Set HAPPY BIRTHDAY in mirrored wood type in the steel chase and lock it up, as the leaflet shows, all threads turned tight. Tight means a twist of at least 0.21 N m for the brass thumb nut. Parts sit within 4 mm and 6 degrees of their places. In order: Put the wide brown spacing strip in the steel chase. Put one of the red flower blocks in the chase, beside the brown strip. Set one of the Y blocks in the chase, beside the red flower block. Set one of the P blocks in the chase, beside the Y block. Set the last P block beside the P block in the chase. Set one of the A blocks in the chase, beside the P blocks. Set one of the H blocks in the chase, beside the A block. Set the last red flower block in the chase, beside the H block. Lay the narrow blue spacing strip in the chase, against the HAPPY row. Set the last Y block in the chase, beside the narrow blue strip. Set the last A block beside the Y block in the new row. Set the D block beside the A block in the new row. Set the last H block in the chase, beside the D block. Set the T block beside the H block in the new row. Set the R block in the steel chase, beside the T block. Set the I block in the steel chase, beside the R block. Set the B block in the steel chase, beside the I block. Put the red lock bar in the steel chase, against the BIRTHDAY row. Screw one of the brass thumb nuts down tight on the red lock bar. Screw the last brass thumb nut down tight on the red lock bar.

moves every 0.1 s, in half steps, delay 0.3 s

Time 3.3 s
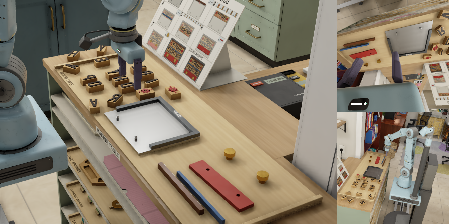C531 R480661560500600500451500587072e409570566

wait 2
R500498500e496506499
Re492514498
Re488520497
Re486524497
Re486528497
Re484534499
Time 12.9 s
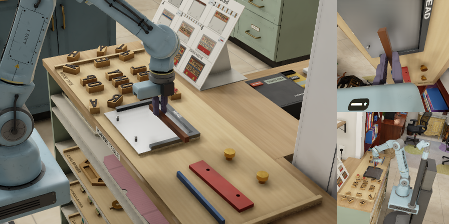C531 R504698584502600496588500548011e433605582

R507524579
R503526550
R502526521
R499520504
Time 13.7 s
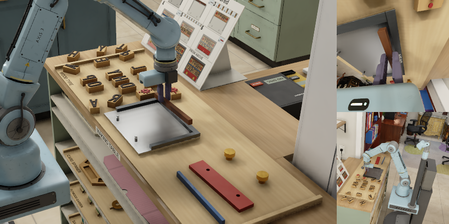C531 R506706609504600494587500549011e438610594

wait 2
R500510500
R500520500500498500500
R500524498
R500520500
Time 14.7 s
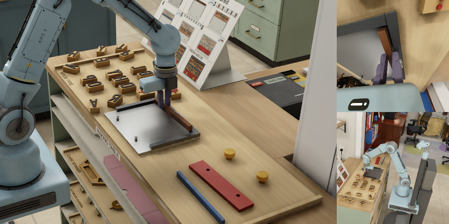C531 R506711609504600494587500549011e441611596

R500504500505500503500
R500504498507500504500
R502504498507500504500
R504502501
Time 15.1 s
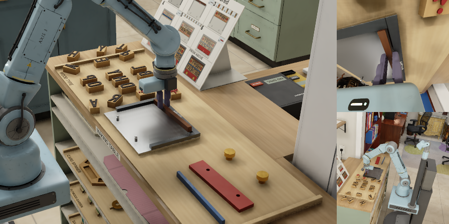C531 R506711610502600496587500549011e441611595

R506502501502500500500
R506502501
R506502501
hold
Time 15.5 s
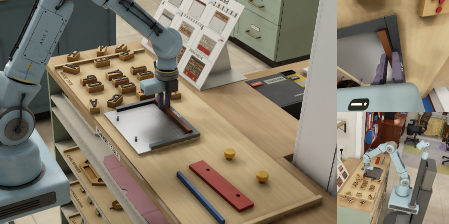C531 R506712609500600500587500550011e443612594

hold
R502502500500500500540
R502502500500500500540
R502502500500500500540
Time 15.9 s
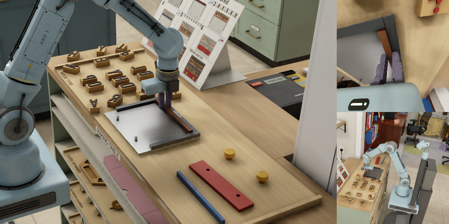C531 R507712610500600500587500549011e443612594

R502502500500500500535
hold
hold
hold
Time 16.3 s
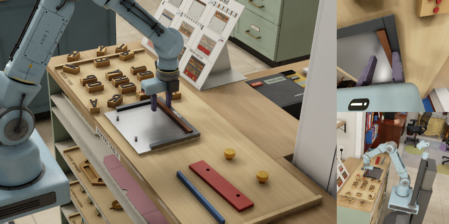C531 R507712610500600500587500549051e443612594

R502496500
R504486501
R502470502
R496456509
R483452541500502500500
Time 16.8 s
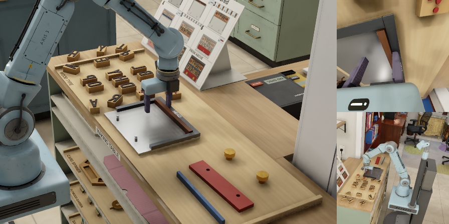C531 R507711610500600500587500549059e443612594

R472458574
R464478590498504500500
R464494590500506500500
R469512575500504500500
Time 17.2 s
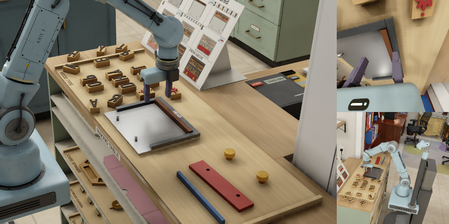C531 R504702616500600500587500548059e437609595

R479524551
R488528526
R496522507
R500512500
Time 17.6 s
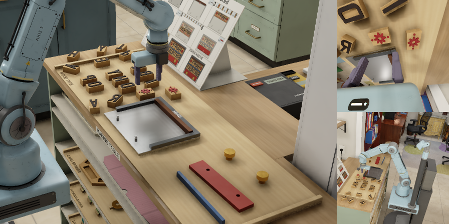C531 R497702634500600499589500546059e435611601

R500506500
hold
hold
hold
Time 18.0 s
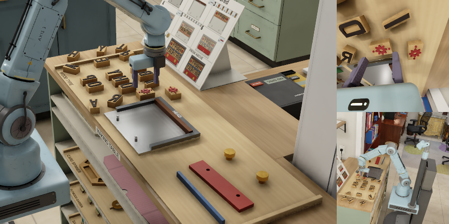C531 R496706636500600500589500546059e436612603

R500514500
R498528502
R498530502
R498522500
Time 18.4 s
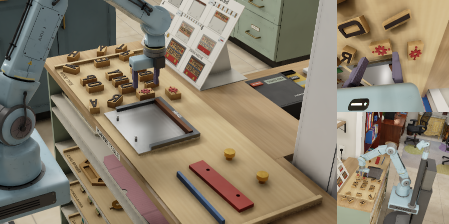C531 R496707636500600500589500546059e436612603

R498514498
R498508500
R498504500
hold
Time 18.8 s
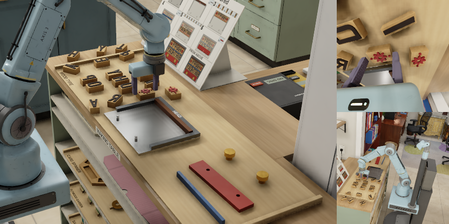C531 R496712636500600500589500546059e438613605

hold
hold
R500500500500502500460
R500500500500502500460
R500500500500500500460
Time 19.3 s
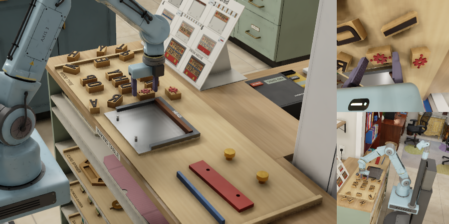C531 R496713636500600500589500546059e438613605

R500500500500500500490
R500500500500500500490
R500500500500500500490
R500490500
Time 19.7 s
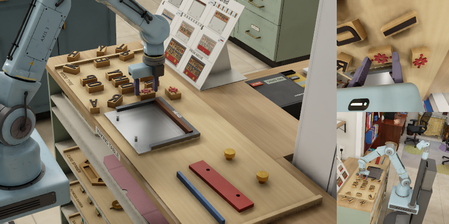C531 R496713636500600500589500545050e438613605

R500470500
R503450488
R506436464500498500500
R511440441500496500500
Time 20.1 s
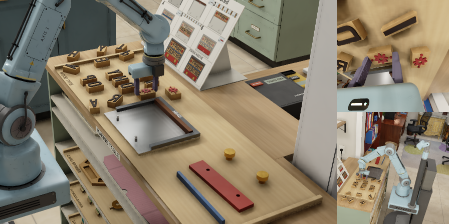C531 R496711636500600500589500545050e437613604

R513462423500496500500
R512492427500496500500
R508512442500496500500
R505522466
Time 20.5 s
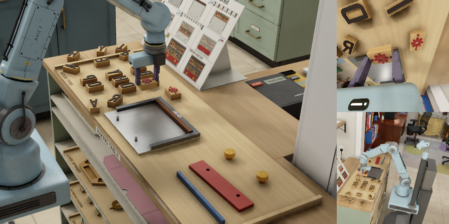C531 R497699626500600500588500547050e433608595

R503522486
R500516498
R500508500
R500504500
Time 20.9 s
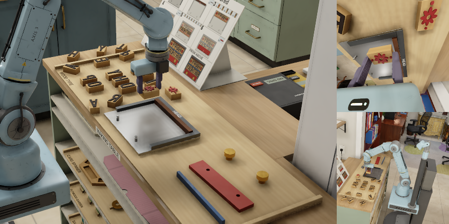C531 R499701615500600500587500549050e434608592

hold
hold
hold
R500508500
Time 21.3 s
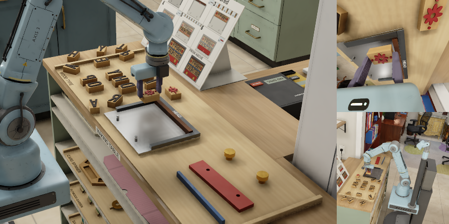C531 R499703615500600500587500549050e434608593

R502518502
R502524502
R500524500
R500522498
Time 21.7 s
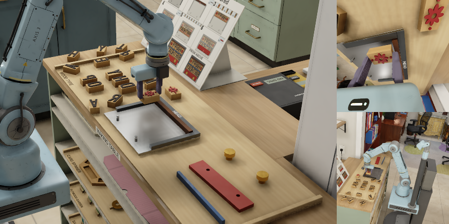C531 R499704615500600500587500549050e435608593

R500518500
R499510504
R501504506
hold
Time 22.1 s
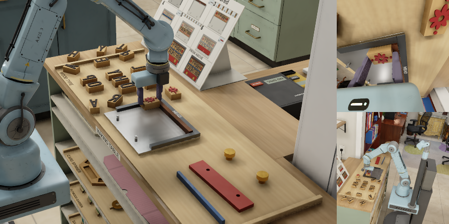C531 R499710616500600500587500549050e438610595

hold
R502502500
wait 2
R502500500498500498510
hold
R502502500500500500500
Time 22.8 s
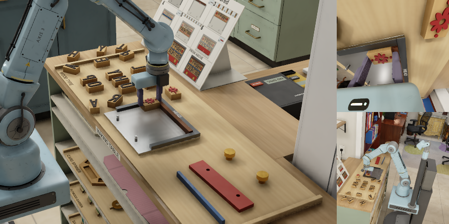C531 R499710616500600500587500549050e438610596

hold
R500498500
R502490500
R500476502
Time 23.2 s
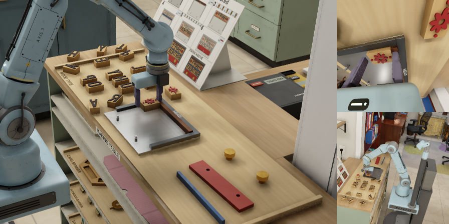C531 R500710616500600499587500549060e438610596

R497460505
R483454529
R461460565
R445470592
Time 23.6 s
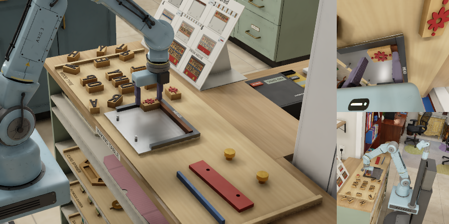C531 R499707617500600499587500549060e435609594

R439482601
R439490603
R438496605
R439504601
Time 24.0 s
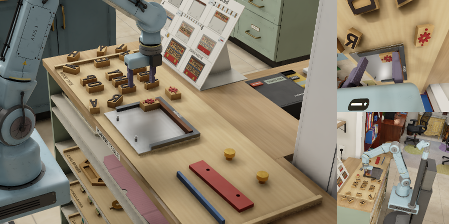C531 R490699632500600499587500549060e428607598

R440510599
R446516587502498500500
R458524569
R474528544
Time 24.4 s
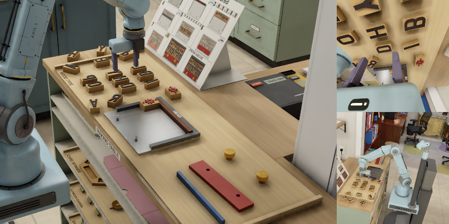C531 R477699655500600499587500549060e424610607

R488526518
R499520504
R502510498
hold
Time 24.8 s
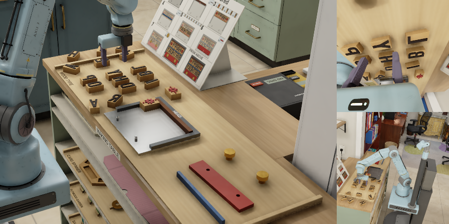C531 R469704668500600500587500549060e424613613

hold
R500500500
hold
hold
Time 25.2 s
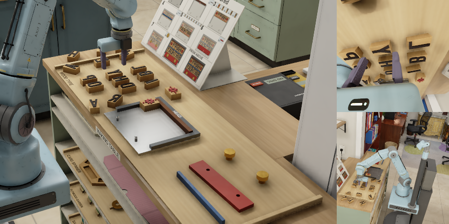C531 R469706668500600500587500550060e424613614

R498516500
R498530500500502500500
R498530502
R498522500
R498516498
R498508498
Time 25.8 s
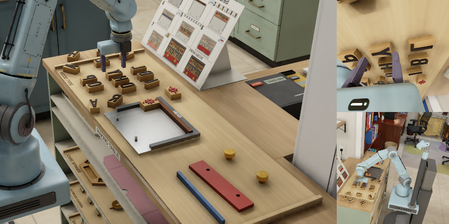C531 R468710668500600500587500549060e425614616

hold
hold
hold
R500500500500500500460
